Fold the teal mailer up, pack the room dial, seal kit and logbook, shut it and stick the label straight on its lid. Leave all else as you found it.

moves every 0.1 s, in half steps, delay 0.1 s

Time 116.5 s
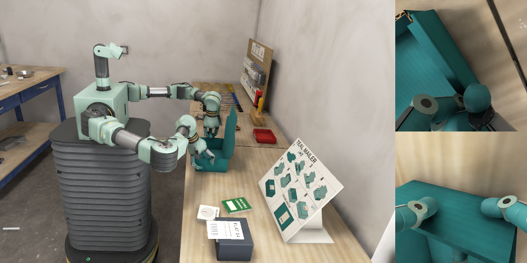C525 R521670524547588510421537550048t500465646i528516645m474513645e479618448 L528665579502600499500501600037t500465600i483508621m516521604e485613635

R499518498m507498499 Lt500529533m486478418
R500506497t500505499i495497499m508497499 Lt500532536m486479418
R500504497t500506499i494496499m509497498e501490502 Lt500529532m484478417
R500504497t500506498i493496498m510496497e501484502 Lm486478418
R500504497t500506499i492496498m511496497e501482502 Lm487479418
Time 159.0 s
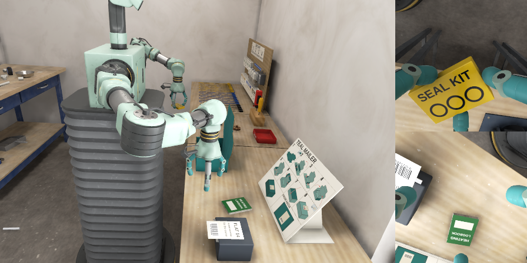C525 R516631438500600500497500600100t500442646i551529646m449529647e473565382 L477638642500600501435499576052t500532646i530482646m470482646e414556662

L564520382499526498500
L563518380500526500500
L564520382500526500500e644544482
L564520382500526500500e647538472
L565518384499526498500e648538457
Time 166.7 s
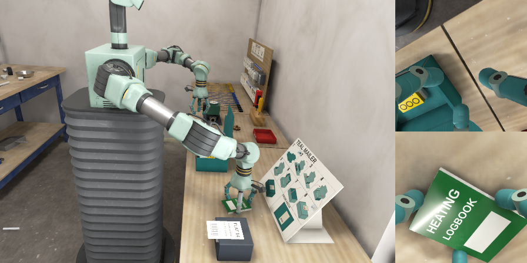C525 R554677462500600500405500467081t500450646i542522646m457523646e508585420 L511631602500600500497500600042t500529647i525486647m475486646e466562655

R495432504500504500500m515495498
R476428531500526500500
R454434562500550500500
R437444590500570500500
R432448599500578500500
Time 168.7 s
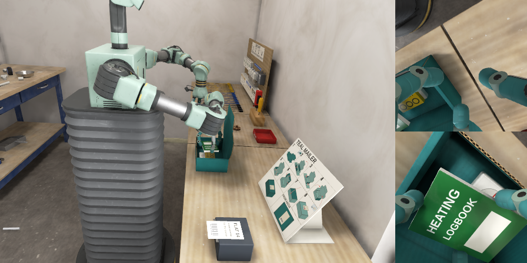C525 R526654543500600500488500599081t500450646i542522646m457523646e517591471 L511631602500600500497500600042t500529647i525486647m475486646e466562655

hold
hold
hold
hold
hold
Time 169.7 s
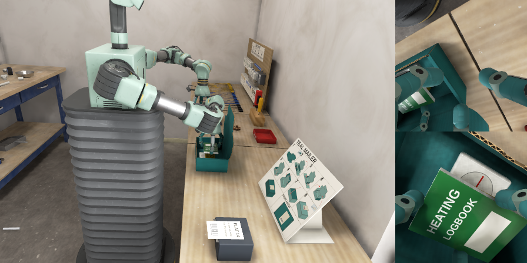C525 R528662551500600500498500600081t500450646i542522647m457523646e514594482 L514630600501599488495512599042t500529647i525486647m475486646e464563656

R498536497500500500500t500504500i488497499m512496499 L534478482466494495500
R498520497t500501500i496499500m504499500 L534478482466494495500
R499506498t500499500i501500500m499500500 L534478485466494495500
R497488500t500498500i502501500m498501500 L534478485466496495500e500500500
R497472500t500497500i503502500m497502500 L534478485466496495500e502502499
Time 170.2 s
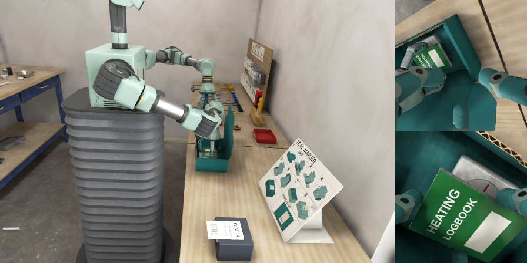C525 R528669550500600500498500600084t500449647i543523647m456523647e511599482 L522625596505593465492536593042t500529647i525486647m475486646e462564657

R499450498t500496500i503502500m497502500 L534478485466494495500
R498430494504500499500t500505500i495499500m505499500 L534478485468494497500
R493420470522504499500t500512500i489496500m511495500 L531480484469494496500
R489414446543506498500m511495500 L528482484470496497500
R493408418562510496500t500512500i489495500m511495500 L528482481472496496500
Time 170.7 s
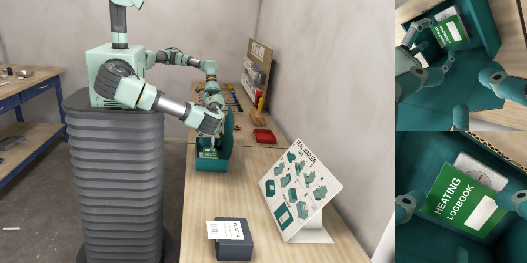C525 R528657549500600506499494600075t500455647i539522647m460522647e514594479 L530621593509582444490557582042t500529647i525486647m475486646e461565657

R500398400572512496500t500512500i489494500m511494500 L529482478469496496500
R512392393575512496500t500512500i490494500m511494500 L530482477469496496500
R524388392575512496500t500503499i495497499m505497499 L532482479466494495500
R537388400574512495500t500502500i498498500m502499500 L532484479466494495500
R550388410574512495500t500503499i497498499m503498499 L530486480466494495500
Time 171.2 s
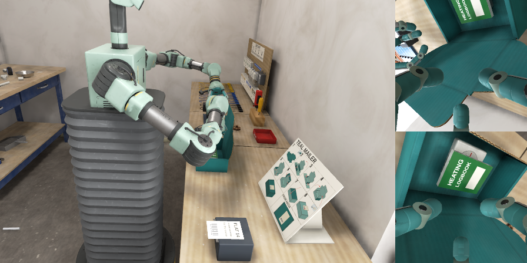C525 R530636530505584554506446584046t500468646i526515646m473516646e507603437 L537618588513567427490574566042t500529647i525486647m475486646e463569656

R562396433569510496500t500508498i492495497m508495497 L529488478469496496500
R575410466564510495500t500501500i498499500m501499500 L525488476470496497500
R567434490549508496500t500503500i494497499m505497499 L520490480479496498500
R544462502530506497500t500498502i503502502m497502502 L510494487487498500500
R517482502t500499501i503502501
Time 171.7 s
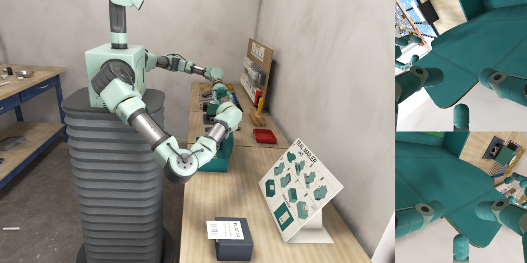C525 R543616521513553584508415552036t500473646i521512645m478513645e494610421 L543615584517551415490586550042t500529647i525486647m475486646e465574654

hold
hold
hold
R500502507 L502500489
R503508518501500502500 L506506481
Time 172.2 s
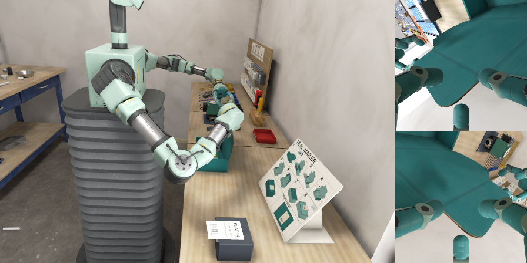C525 R544615522514549586508413549042t500471647i525514647m475514647e493611422 L543615584517550415490587548042t500529647i525486647m475486646e466575653

R506518535 L509516466
R506524545499498496500 L508524454501502494500
R499526546495486466500 L503526450506514468500
R489524538488472434500 L490522457514530435500
R460520523478458404500 L463520470525542404500
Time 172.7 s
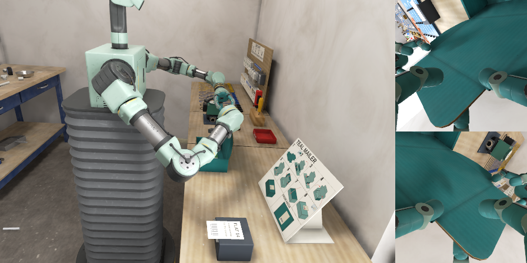C525 R546620530514549586499413550042t500471647i525515647m475514647e495614427 L545620576518549415500587550042t500529647i525486647m475486646e469578651

R433520510469452388500 L434520482534548389500
R428520501465452386500 L428520491539548388500
R442522499462452393500 L441520494541546394500m504499500
R463522498464452402500m506502499e508470474 L462522496541546402500m506498500
R478526494462450406500m506502499e514464475 L477524500542550406500m507498500
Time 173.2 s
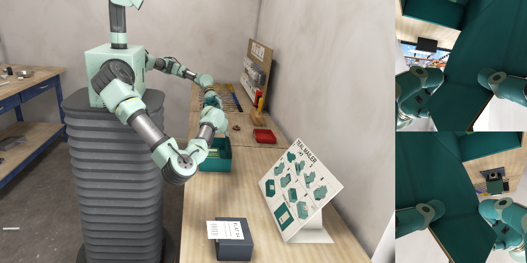C525 R535625532526553580427456553043t500473646i525515647m469511647e493613422 L534625574529553420571544555044t500528646i525486647m469489647e458579656

R488528491462442403500t500498500m507502499e517456472 L488528504542558406500t500502501
R492530486461436402500t500497501m508503499e517452472 L493530508542564403500m508497499
R495534484462438403500m510505499e514456475 L496534511542562406500t500502501m509497499
R495536486465446414500m510503499 L497536510538554414500m509497498
R494536492475464436500m510504498 L495536504528536437500m510496498
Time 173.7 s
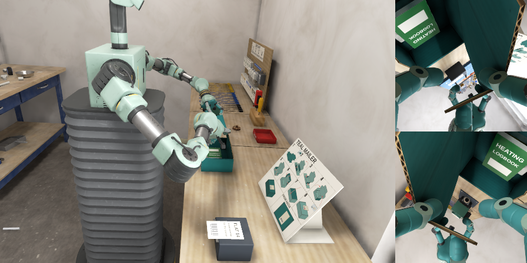C525 R533631529532554578406528519045t500469647i525515647m471513647e495605416 L532631576534554423593472522044t500530647i525486647m472487647e453581657

R492528496485484464500t500499500i501501500m508504498 L492528499515516464500t500501500i501499500m507496498
R488504494499500496500m507504498 L488504501502498496500
R483478488508512521500t500499499i502501500m505504499 L483478508493488520500t500503500i502499500m503497499
R484458479513518538500i502501500m503502499 L483458518485482536500i502499500m501498499
R482448473515522544500t500497499i504502500m499503499 L481448522482480543500t500504499i503498500m498498500
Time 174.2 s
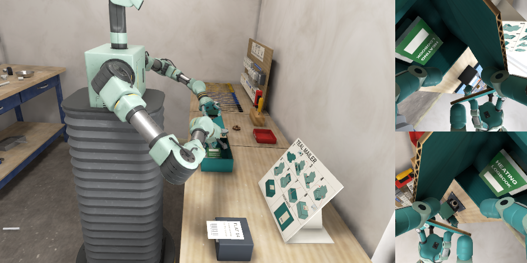C525 R531633527534553577410542511046t500467647i526515647m478519646e493605414 L530633578537554424590458515045t500532647i526485647m477482646e450582657

R480444467515522544500t500496500i504502500m497503500 L479446528482480543500t500504499i504498500m496497500
R483442460514520539500t500496500i504502500m493501501e492470466 L482442536483482538500m493499501
R491442444510514527500t500490500i510506500m485503501e487456452 L490442553489486526500t500509500i510495500m486497501
R501446434t500490500m486502501e482446443 L498446561t500509500i510494500m487497501
R503462448 L502462549m490497500
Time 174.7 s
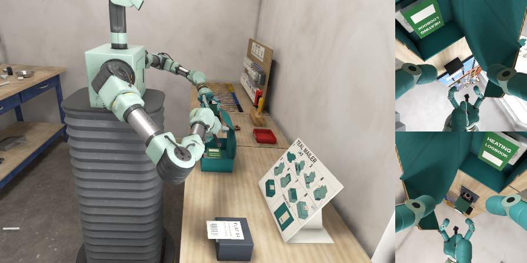C525 R528622519530555578405514527062t500460647i534520647m469521646e491600407 L527622586533554423594485530061t500540646i533481647m468480647e446574660

Rt500497500i504502500m495501500
L500490507
hold
R499498498
hold
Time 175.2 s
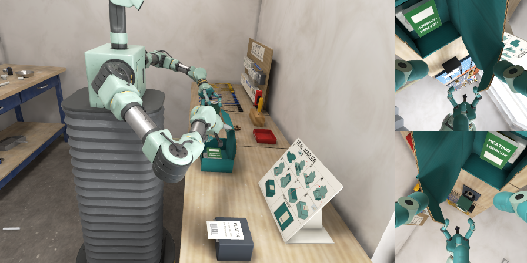C525 R529619514530555578405513527074t500455646i539523647m461523647e489595402 L528619591533554423594486531074t500545646i539477647m461477646e444571661

R516502495492492493500 L516502501508508494500
R552510493478478481500 L551510504524522485500
R588518491464464472500 L586518508538534474500e597534470
R612524489456456465500 L607524512546540468500e613530460
R616524491455454466500 L610524510548540467500
R608520494456456465500 L602522506546540468500
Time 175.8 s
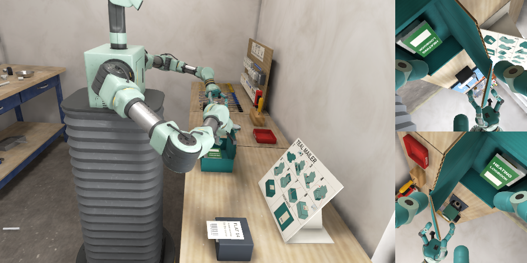C525 R541622513525563573405529508075t500455646i539523647m461523647e497587406 L539622593528563428595471512075t500545646i539477647m461477646e456576657

R580516507463466470500 L578518491538530474500
R543514528472482479500 L546514471530516483500
R514512542482496489500 L518512454520504490500
R499508548488502494500 L502508449512498493500
R505508536498516511500 L506508461503484510500
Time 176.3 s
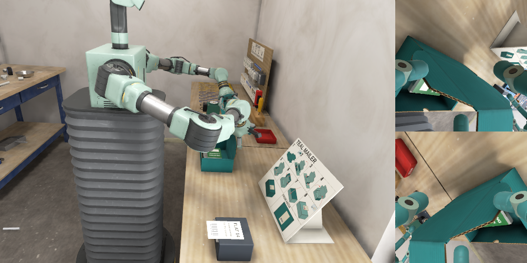C525 R557627516523576561412543479074t500455646i539523647m461523647e508578418 L555627591527576441589456484075t500545646i539477647m461477646e472578650

R516514515510540540500 L517514482488460541500
R520520497522562566500 L520520500475438566500
R512524489530574577500 L511522504466426575500
R491526492540574577500m499499500 L491522502455426574500
R475526496554568572500i499502500 L475524496443432568500i499498500
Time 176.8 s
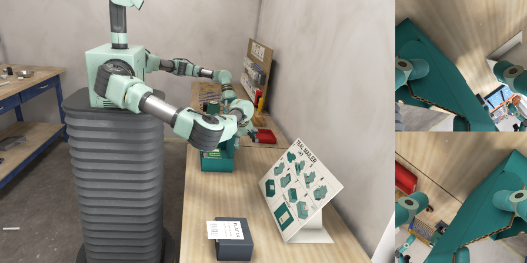C525 R560631520518578560402516508075t500455646i540521647m461524646e510583424 L558631587522578441598484514075t500545646i540479647m461476646e478580646

R465528506569562558500i499503500 L465528486427438552500
R461528514580556537500i499504500m499498500e404636465 L463528480417444532500i499497500
R466522511584550515500i500505500e384640469 L466522485416450511500i500496500m500502500
R474508495580544493500i501506500m499497500 L473508500423456490500i500495500
R490484483560540493500 L488484514443460490500i501494500m499502500
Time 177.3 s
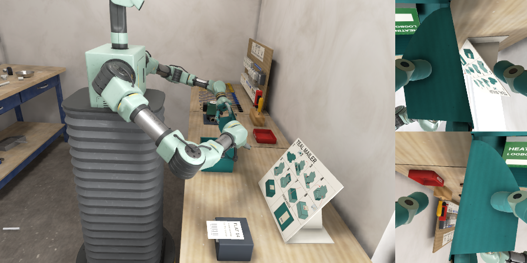C525 R554636522523550584417465543074t500455646i538520646m461524647e495606418 L552636584528549418581534548073t500545646i538480646m461476646e467593647

R508456481532532509500i501505501e456540495 L508456517468468507500
R520442497498512521500i500504501m501499500e529474506 L520442500501490522500i500496501
R523450518465482524500m501501500e591418522 L524448479534520525500i500497501m501499500e571446494
R519464528446462515500 L520464467552538519500e598450477
R511478522454464509500i498502500 L515482476544534512500e577472472
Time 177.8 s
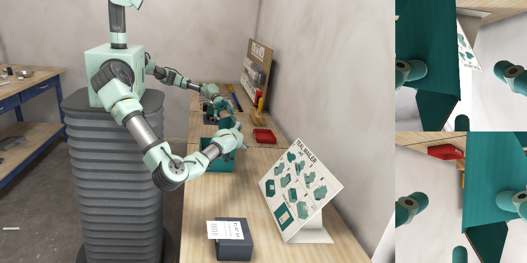C525 R555629521535536587427453549076t500455646i541524647m460522647e489612416 L553629585539536415571547553076t500545646i540476647m460478646e462594649

Ri498501500 Li498499500
Ri497500500
Li498501500
Ri497500500
Ri497500500 L498496497i497501500
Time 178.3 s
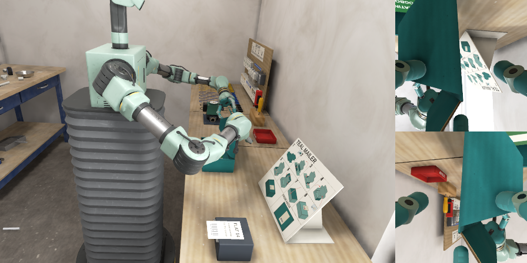C525 R556627524519554582421459546076t500455646i540524647m460523647e501600420 L555627583524554419576541550076t500545646i541475647m461477647e471590646

hold
R500498500 Li497501500
R495502504506490488500i498500500 L494502492498510487500
R486510508515474466500e487526502 L486510485490526467500
R476518511519462448500i499499500e476544505 L477518480486538448500
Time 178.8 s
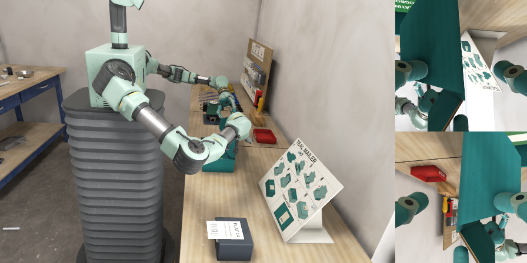C525 R556627524519553582420460544075t500455646i539524647m460523647e501600420 L554627583524553419578540549075t500545646i539477647m461477647e471590646

R460520507516462441500 L461520482487538440500
R445518504510470437500i500499500 L445518486493530438500
R431520502506474435500i501499500 L431520492498526437500i500501500
R423528500504476435500m501500500 L424526492501524434500i501501500
R424536502501474434500 L424534492504526435500m501500500
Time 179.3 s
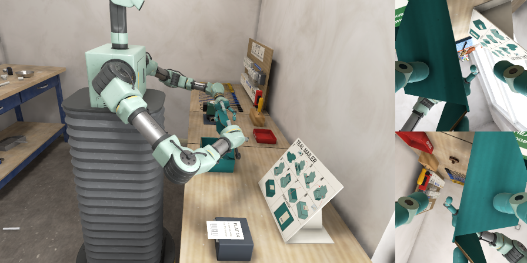C525 R548631526515538591402493519075t500455646i538523647m460522647e493609418 L546631580521539410596507526074t500545646i538477647m460477647e465598646

R430542503498474437500i501500500 L428542491506526435500
R440544503496476441500m502501500 L438544491507524440500i501501500m502500500
R450542503496480448500 L450542490509522448500i501500500
R467528502496486465500i501501500m503501500 L468528494506514465500
R483514500m503500500 Li501500500m503500500
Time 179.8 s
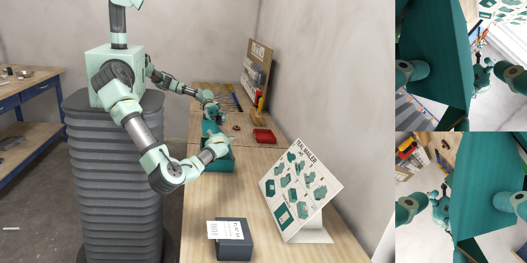C525 R534639526515533593407537502075t500455646i539522646m459523647e483616415 L532639579520533408593463507075t500545646i539478646m459477647e453603648

hold
L498500497i501500500
Ri500501501
Lt500501500i501499500
R497498500498496504500m503499500 L498490504t500510500i510494500m494496500
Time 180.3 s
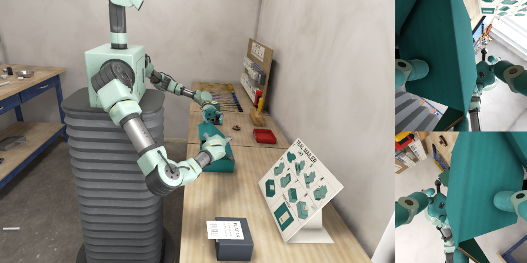C525 R532641526514533593410543498076t500455646i540522646m460523647e482617414 L530641578520533408590456504075t500545646i540478646m460477647e452604648

R496500501491492512500 L499480516t500513500i514491500m489493500
R497500502488488517500i499501500 L520472517515498506500i515491500m488492500
R494502502484486522500m503499500 L555474506538492517500m493496500
R494502502485486524500 L590484487556488525500i500499500m498500500
R494502502484484525500m503500500 L615498466566484528500i496502500
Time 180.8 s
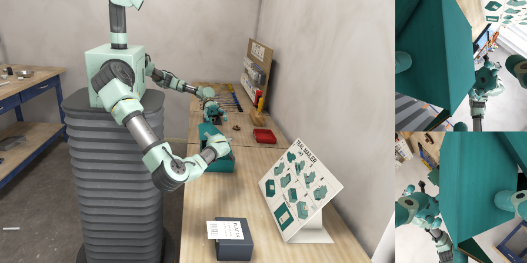C525 R531642526504540591406534489075t500455646i540523647m460522647e486614415 L535638580520545413592461501104t500558646i555468646m449470647e455600649

R496502501484484522500i498501500m503501500 L625516446569484528500
R496502501484484522500 L624530432568484527500i497502500
R496502501484484522500 L613544418565484526500
R496502501482486523500i500499500m503502500 L598554407562484523500
R494502502482486523500 L576564395560486523500
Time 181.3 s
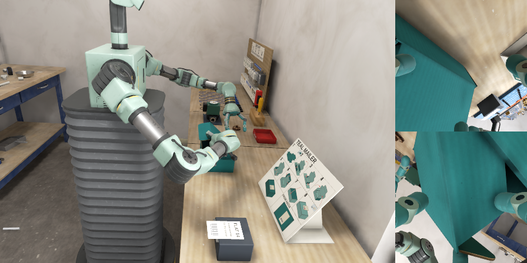C525 R530643527486550586404515476075t500455646i539524647m461522647e495608420 L560646569513582445598482497100t500558646i551471646m449471647e485592635

R491502502482484523500 L553572388560486523500
R491496502480484517500 L527572392554488522500
R487488502477484512500 L502564403548488517500
R482480503474486505500m502501500 L486550431533492510500
R479474506471486502500 L477536462519496506500
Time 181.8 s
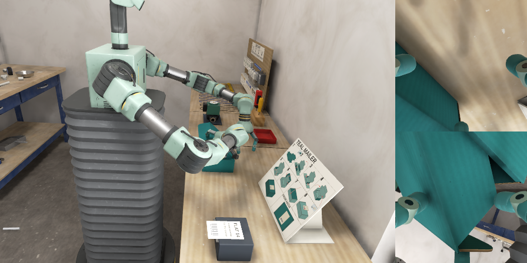C525 R529643527470558575407497464074t500455646i539523647m462524647e503602426 L569661548502598481600498503100t500558646i550471646m449471647e509589601

R480478507473488488500m499500500 L478522487
R486492511474490469500m498499500 L480512497
R493502510478492457500 L486504501
R502508506482494456500
R510510503484494462500
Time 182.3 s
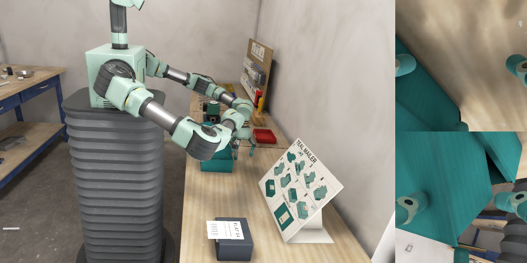C525 R526642528476576561410505458076t500454646i539523647m460523647e509592429 L565666545501599487600500504100t500558646i550471646m449471647e511591595

R514514502484496469500
R518516501480496477500
R521520502478498484500
R524524502480498490500m503498500
R525530504482500493500m504497500
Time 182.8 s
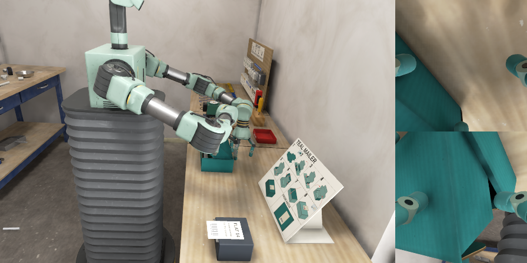C525 R530645528489586550413516453078t500454647i539523647m457525647e512587432 L565666545501599487600500503100t500558646i551471646m449471647e510591595

R518536501486500488500m505495500 L497496500
R504538502489500478500m506494500
R492538499493502470500m507492500
R482536499494502469500m508492500 Li499497500
R479532498496502475500t500503500i496497499m504495500 Li498497500
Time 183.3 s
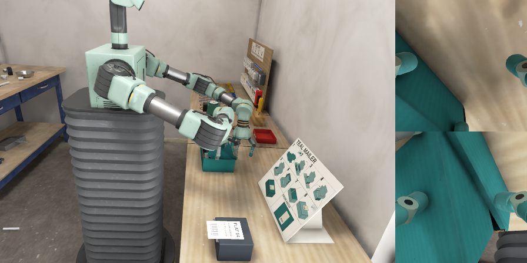C525 R532653528500591542416523451079t500454646i539523647m457526647e514587436 L566665545501599486600500503100t500558646i551473647m449472647e510591595

R479528498t500508499i491495498m507494499 Li498496500
R479524498t500508499i492495498m505496499 Lm501499499
R477522500i495497499m505495499 Li498496500
R472518499498500511500m504494499 Li499496500m500499500
R463512498498500521500t500507500i501501501m502493500 Lm499500500
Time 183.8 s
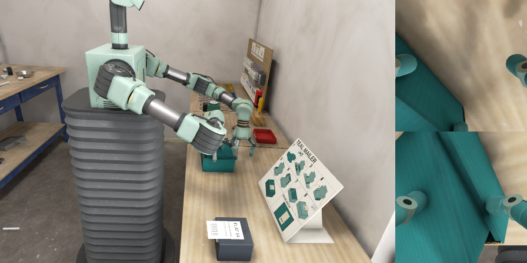C525 R529657528509590542418531451073t500453646i532518645m459527647e512590435 L565665545500599486600500503099t500558646i550471647m450471646e510591595

R463510498498500531500t500506500i503502501m501494500
R469512498496500535500t500506500m501494500 Li501501500
R479518498497500532500t500507500m503497500 Li501502500
R486522498498500527500m504497500
R490520500t500508499i499499499m506497499 L506490501
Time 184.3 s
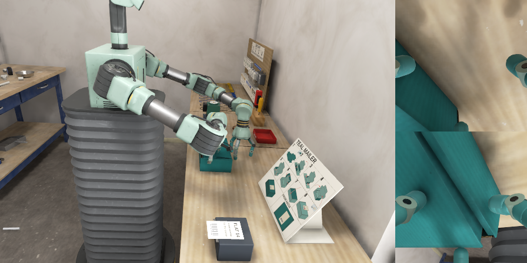C525 R524660527493591541414515451073t500454647i534520646m459523647e512592436 L565665545501599486600500503100t500558646i550470647m450471646e510591596

Rt500499500i505503501m501500500 L516478501i500501500
R489490496 L522454499
R486460488 L520432500
R487448490 L511432502
R492456493 L504452502
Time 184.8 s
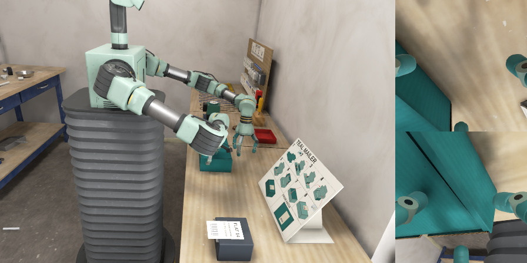C525 R523658526488591541413511451075t500454647i539522647m461523647e512592436 L569658545501599486600500503100t500558646i550471647m450471646e512587594

hold
L497492500
hold
hold
hold
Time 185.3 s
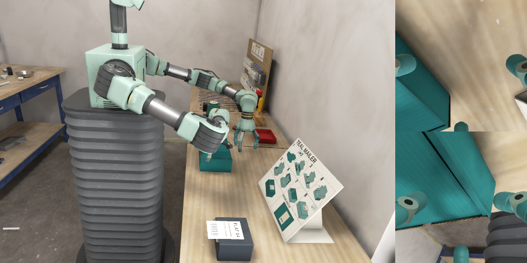C525 R522654526488591540413510451075t500454647i539523647m461523647e513589435 L569654545500599486600500503100t500558646i550471647m450471646e513584595

R497496500
R498496501 L496498501
L495498504
R498496501
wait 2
R497498492502502503500t500501500i499499500m501499500 L494494502t500499500m501500500
R496506451513520518500t500509500i492495500m508495500 L476486525503500500500t500495500i496503500m505503500
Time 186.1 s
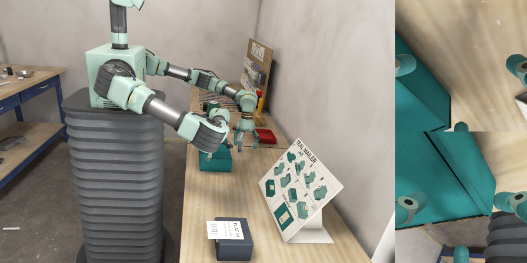C525 R522654526487591540413510451075t500454647i539523647m461523647e513589435 L569654546500599486600500503100t500558646i550471647m450471646e513584596

R494514399526540535500t500512500i489494500m510494500 L456474551507500500500
R489516356537554550500t500512500i489494500m511494500 L440466573510502500500i496503500m505503500
R482510339542562556500t500512500i489493500m511494500 L432464576510502500500t500498500i496502500m505503500e469484586
R475502334545564556500t500512500i489493500m511494500 L432464579510502500500i496502500m505503500
R470496337545564556500t500502499i497498499m503498499 L432464579508502501500t500503500i496502500m505502500
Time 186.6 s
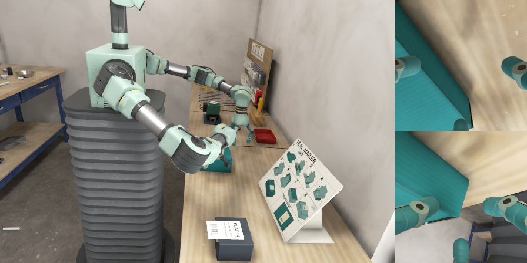C525 R521656507480577560403493476049t500467647i528516647m472516647e497596412 L561650556501600491600499503089t500553646i546474647m455474646e509581609

R466492338545562556500t500506498i492495497m508495497 L432464583510502500500i496502500m504502500
R464488342543562558500t500502500i498499499m502499500 L434466582511502502500i496502500m504502500
R462484343543562558500t500506499i493496498m506497499 L441470574i496502500m504503500
R462482343543562558500t500508498i490495497m508495497 L450474560507500502500i496502500m504503500
R462484343545564556500t500499500i501501500m499500500 L466482538i496503500m504503500
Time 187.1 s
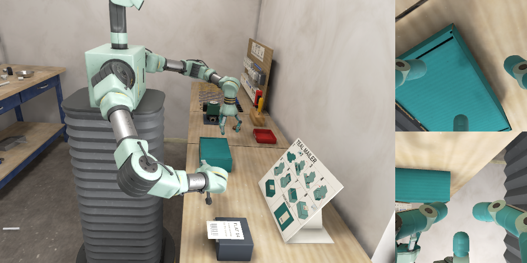C525 R514654473489546588412455513030t500476646i519511646m480512646e466597388 L548643573501600498600499501082t500556646i541477647m461477646e500575626

R467488342545564556500t500502499i498499499m503498499 L482490519i496503500m504502500
R471494342545564556500t500498502i505503503m496502503 Li496503500m504502500
R480500343545564556500t500501500i498499500m502499500 Li496502500m504502500
R485508344545564556500t500505499i493496498m506497498 Li495502500m504502500
R494514345545564556500t500500501i502501501m499501501 Li495502500m504502500
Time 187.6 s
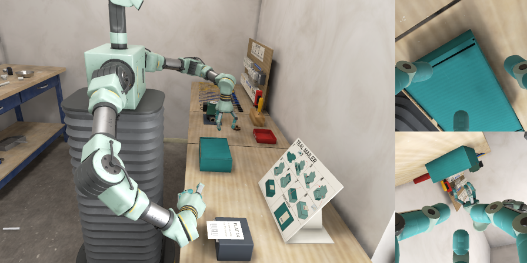C525 R508652440519518596449418525025t500478646i517510646m482510646e447592379 L544641577500600500600500502074t500556646i535480647m466481647e497573630

R504526349544562555500 Li495502500m504502500
R514534355542560553500 Li496503500m504502500
R520542370539554548500 Li496503500m504502500
R522540393531546542500t500499500 Li496503500m504502500
R517530432520530527500 Li495503500m504502500
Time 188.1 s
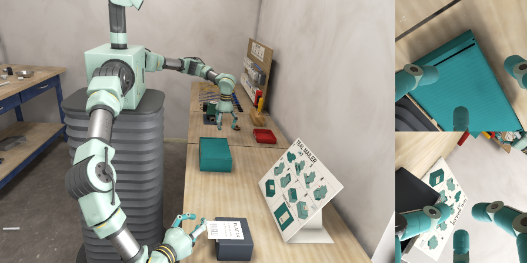C525 R511657407556505582494401510026t500479647i518511647m482511647e442598381 L544641577500600500600500502065t500556646i529483647m472484646e497573630

Li495502500m504502500
Li495502500m504503500
Li495503500m504503500
Li496503500m504503500
Li496503500m504502500
